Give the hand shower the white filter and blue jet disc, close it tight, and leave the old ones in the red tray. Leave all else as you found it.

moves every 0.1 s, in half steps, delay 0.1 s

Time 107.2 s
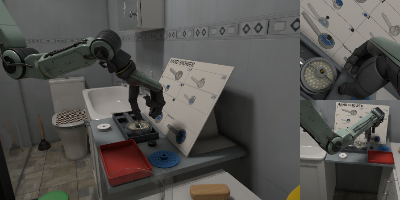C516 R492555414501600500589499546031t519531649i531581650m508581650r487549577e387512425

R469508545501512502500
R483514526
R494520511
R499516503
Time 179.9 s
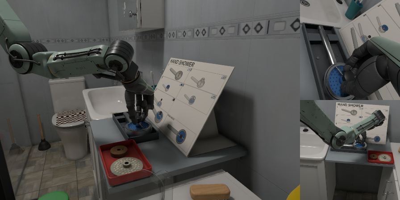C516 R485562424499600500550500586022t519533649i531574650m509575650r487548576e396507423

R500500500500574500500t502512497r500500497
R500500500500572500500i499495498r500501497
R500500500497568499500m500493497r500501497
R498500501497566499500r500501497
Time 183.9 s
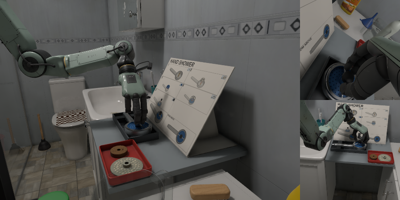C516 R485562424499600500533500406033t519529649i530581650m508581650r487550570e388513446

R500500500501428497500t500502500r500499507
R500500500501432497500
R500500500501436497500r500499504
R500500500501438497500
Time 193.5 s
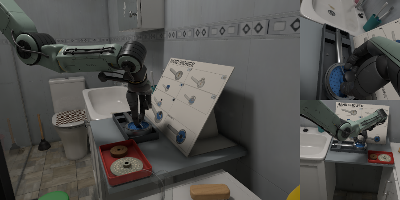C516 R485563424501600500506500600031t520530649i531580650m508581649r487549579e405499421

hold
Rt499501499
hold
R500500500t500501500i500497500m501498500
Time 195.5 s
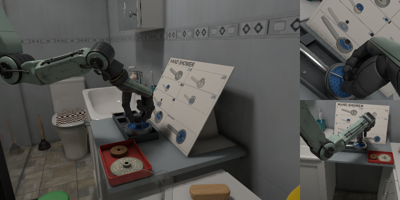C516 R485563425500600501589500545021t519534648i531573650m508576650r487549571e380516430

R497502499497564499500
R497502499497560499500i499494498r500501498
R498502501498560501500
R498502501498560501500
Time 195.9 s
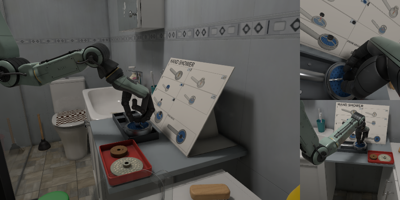C516 R485563424500600501600500498021t519534649i531573650m508576650r487551568e372520436

R498502501498560501500
R498502501499560503500
R498502501499560503500
R498502501499562503500
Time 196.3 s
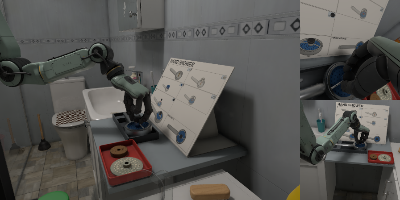C516 R485562424501600501589500453021t519534649i531572649m508575650r487551568e371520440

R496502501499566503500
R498502501499568503500
R498504501499570503500
R498502501499574503500
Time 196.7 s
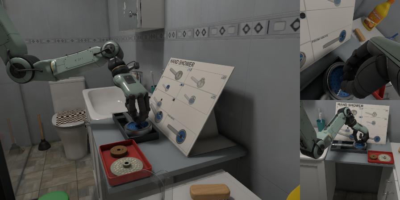C516 R485562424501600501555500416021t519534649i531572649m508575650r487551568e377518443

R498502501499576503500
R498502501499578503500
R498502501499580503500
R498502501501578504500
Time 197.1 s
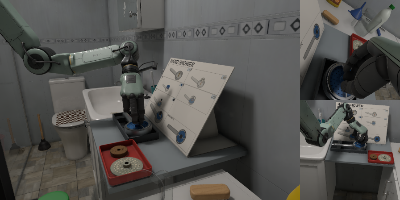C516 R485563424501600500498500400021t519534649i531572649m508575650r487551568e392511447

R499502503501572502500
R499500503501566502500
R496500501501544502500
hold
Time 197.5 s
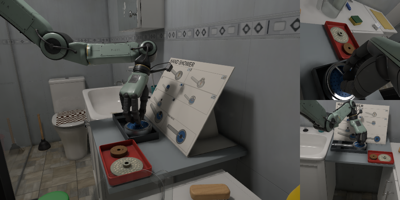C516 R485563424501600500448500414021t520534649i531573649m508575650r487551568e410498448

R497498503501502502500
hold
hold
R501502502t500508498i499496499m500494498r500501499
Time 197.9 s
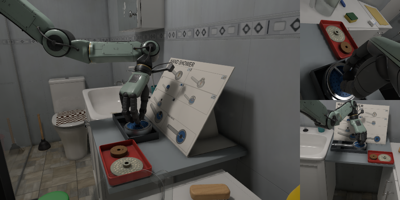C516 R485562424500600500445500416021t520534649i531573650m508575650r487551568e413495447

R501502502500492500500t500503499i500498499m500498499
R500502500500480500500t500499500i500501500m500501500r500499500
R502502499502466499500r500499501
R502500499502446499500t499500500i500501500m500501500
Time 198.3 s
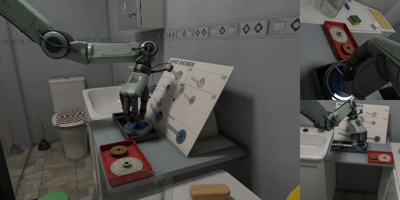C516 R485563424500600500454500411024t521532649i531574650m508576650r487551567e411497447

R500500500500430500500t499500500i500501500m500501500
R500500500499424498500t499498500i500502500m500503500
R500500500499420498500t499497500i500503500m500503500
R499500498499418498500
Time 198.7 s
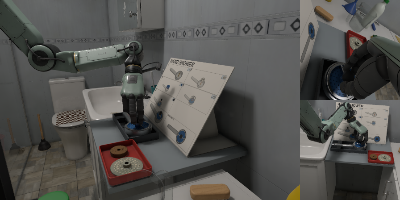C516 R485563424499600500503500400027t520531649i531576650m508578650r487551568e397508447

R501500497499420498500t499500500i500504500m500502500r500499504
R502498499501422497500t500502500r500499506
R500498500501426497500t500502500r500499507
R499498498499430498500r500499506
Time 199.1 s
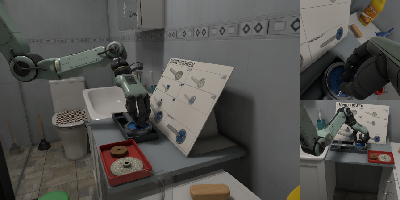C516 R485563424499600501558501419031t520531649i531580650m508581650r487550573e381517444

R502496499499434496500r500499505
R502496499500436496500
R499498498501436497500
R501496497501436497500
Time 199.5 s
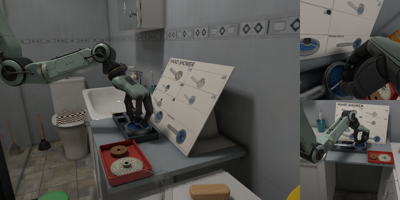C516 R485563424499600500590501456030t520531649i531580650m508581650r487548579e372520441

R502496499501438497500
R502496499501438497500r500500501
R501496497501436497500
R501498497501436497500
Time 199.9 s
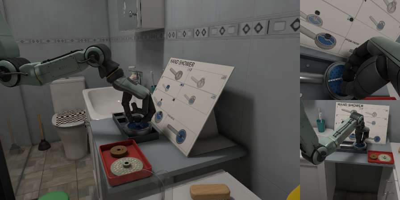C516 R485563424499600500600501502030t520531649i531580650m508581650r487548579e372520437

R501498497501438497500
R501498497499436498500
R501496497499430498500
R502496499502428499500
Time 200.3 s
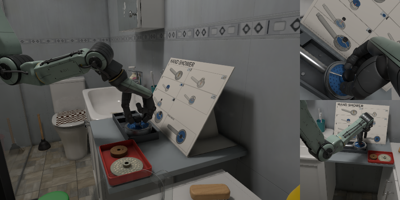C516 R485563424500600500587501549030t520531649i531580650m508581650r487548580e378517431

R503498497502426499500
R503498497500422500500
R502498499500422500500
R502496499500428500500
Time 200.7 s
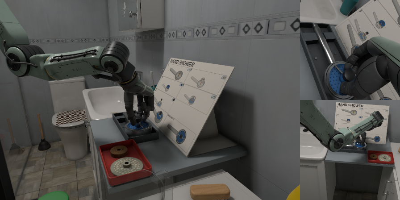C516 R485563424500600500546500589030t520531649i531580650m508581650r487548580e393509424

R502496499500432500500
R502496499500442500500
R502498499500468500500
R500498500500490500500
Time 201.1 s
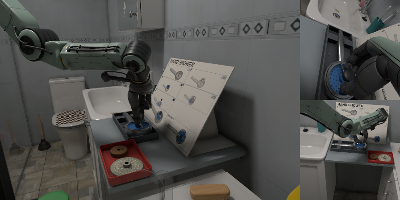C516 R485563424500600500501500600030t520531649i531580650m508581650r487548580e408496420

hold
hold
Rt499503500i500499500m500498500
R502502499t499506500i500496500m500495500
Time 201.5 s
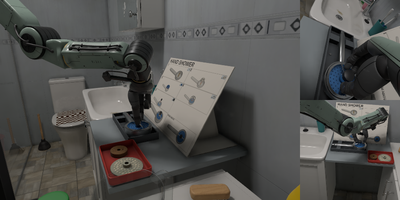C516 R485563424500600500499500600030t520531649i531580650m508581650r487548580e409495420

R502502499500502500500m500495500
R500500500t500505500i499496500m500498500
R500500500500504500500t500503499i499499500m500499499
R500500500500510500500t501508497i499498499m500497498r500500497
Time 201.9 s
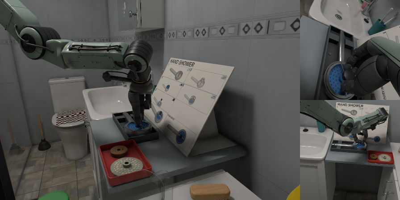C516 R485563424500600500501500600024t519535649i531578650m508578650r487548580e409495420

R500500500500520500500t501512496i499496498m499494497r500500496
R500500500500532500500m499494498
R500498500500550500500i499495499r500500497
R498498501500566500500r500500497
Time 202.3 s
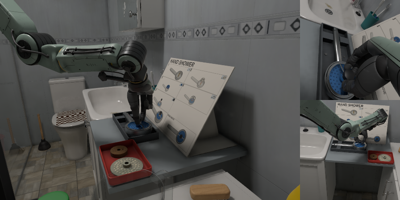C516 R485563424499600500520500598021t518537648i531578649m508577649r487548576e405499421

R498500501499572498500r500500497
R500500500499574498500r500501497
R500500500499576498500r500501497
R500500500499574498500
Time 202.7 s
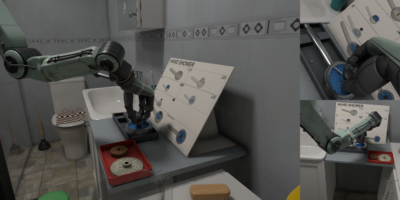C516 R485563424499600500569500572021t518537648i531578650m507577649r487549572e389511425

R500500500500568500500t503509498r500501497
R500500500500566500500
R501500502499564498500
R501500502497562499500t502510498r500502498
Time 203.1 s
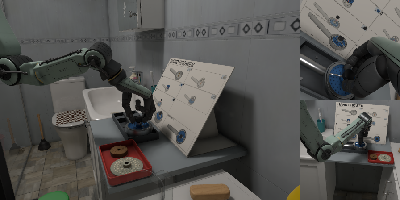C516 R485563424499600501596500527021t519537648i531578650m507577649r487550569e377518432

R500500500498560501500
R500500500498560501500
R501500502497560499500
R500500500497560499500
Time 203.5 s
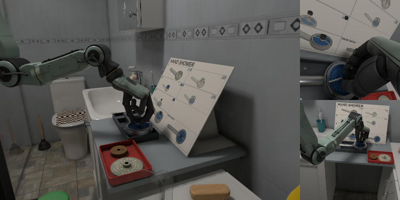C516 R485563424500600501598500481021t519537649i531577650m507576649r487552567e371520437

R500500500500560500500
R502500499500562500500
R502500499498564501500
R502500499499566503500
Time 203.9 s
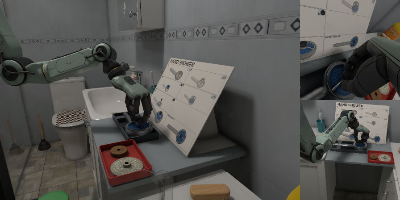C516 R485563424501600501579500438021t519536649i531577650m507576649r487552567e372520441

R502498499499568503500m501497499
R502498499498572501500
R501500497500576500500
R501500497501578502500
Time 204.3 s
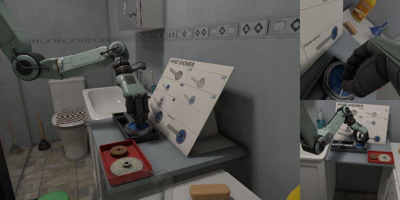C516 R485563424501600500536500407021t519536649i531577650m508576649r487552567e382516445

R501500497499582503500
R501500497499580503500
R499498498501574504500
R499498496501568504500
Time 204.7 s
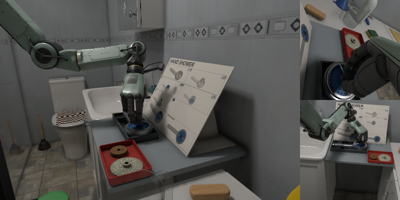C516 R485563424501600500477500403021t518536649i530576649m508576649r487552567e400506448

R499498496501558502500
R499498498501532502500
hold
R499498496503502501500
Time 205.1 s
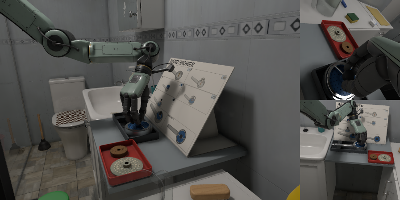C516 R485563424501600499446500416021t518536649i530576650m508576649r487552567e412495447

hold
R499500498
hold
R499500498501498502500t503507498i500498499m500498499
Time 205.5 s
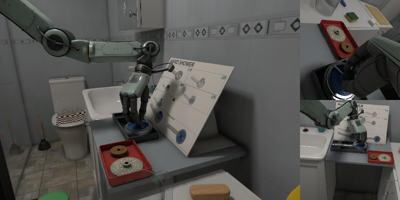C516 R485563424501600500445500416021t518536649i530576649m508576650r487552567e413495447

R500500500501496502500t501502500i500499500m500499500
R498500501501492502500t500499500i500501500m500501500
R496500501500478500500
R496502501500462500500i500501500m500501500
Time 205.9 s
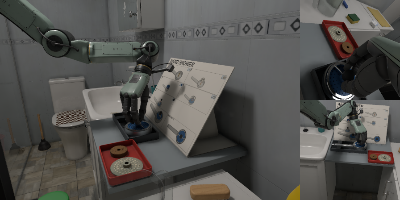C516 R485563424500600500450500414024t518534649i531577650m508577650r487552567e412495447

R499502503502444499500t500500499i500501500m500502500
R498500501502430499500t500497500i500503500m500504500
R498500501500422500500t500497500i500503500m500503500
R500502500500420500500t500498500m500501500
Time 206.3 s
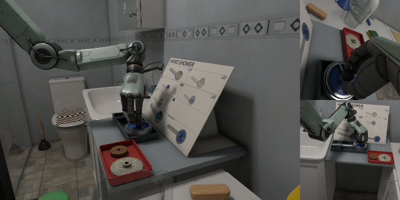C516 R485563424500600501493501400029t518532649i531580650m508580650r487552567e399506448

R500502500499420498500t500499500r500499502
R498502501499422498500t501500500i500499500r500498506
R498500501499424498500
R500500500501428497500t501500500r500499506
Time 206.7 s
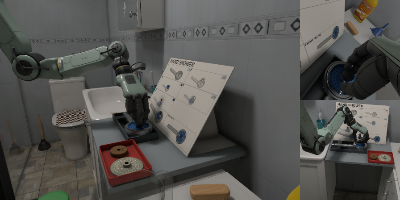C516 R485563425499600500551500414031t518531649i531581650m508581650r487550571e382516445

R499502498502434499500t501500500r500499506
R500502500502436499500r500498505
R500502500502436499500r500499503
R500500500502438499500
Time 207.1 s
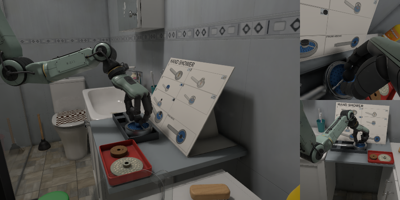C516 R485563424499600499587500451030t519531649i531581650m508581650r487548578e372520441

R500500500502440499500
R500502500502440499500
R502502499502440499500
R500500500502440499500
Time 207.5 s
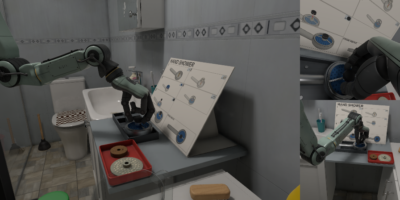C516 R485563424500600499600500495030t519531649i531581650m508581650r487549579e371520437

R500500500503440501500
R500500500503438501500r500500501
R502500499503434501500
R502500499503432501500
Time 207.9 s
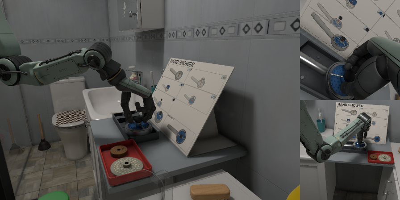C516 R485563424500600499591500542030t519531649i531581650m508581650r487549579e376518432

R500500500503428501500
R500500500503424501500
R500498500501422502500
R500498500501424502500
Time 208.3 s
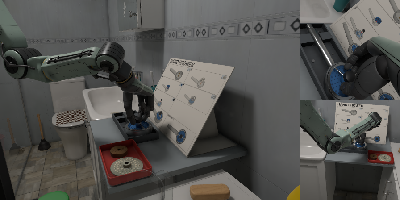C516 R485563424501600500554500584030t519531649i531581650m508581650r487549579e389511426

R500498500501426502500
R500498500501434502500
R500498500501444502500
R498498501501448502500
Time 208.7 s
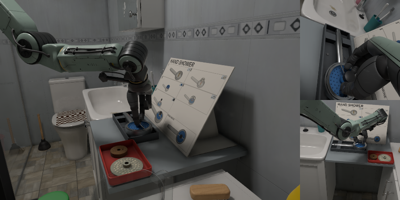C516 R485563424501600500504500600030t519531649i531581650m508581650r487549579e405499421

R501498502499450503500
R501498502498468501500
R500498500500488500500
hold
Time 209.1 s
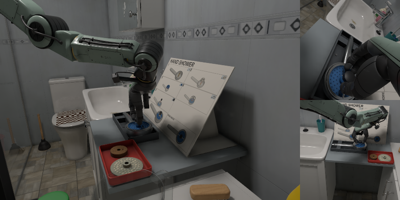C516 R485563425500600500475500597031t519531649i531581650m508581650r487549579e417487420

hold
Rt500501500m500499500
Rt500505500i500496500m500496500
R500500500500502500500m500495500
